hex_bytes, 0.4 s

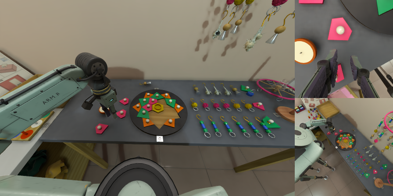R -170 388 285, 0 100 0, 80 0 -60, 25. Base. Head -13 45. Camera 462, 0 70 71, 100 0 0

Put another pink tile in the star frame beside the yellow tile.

4D16E486880B8027F2CAD800800800800800
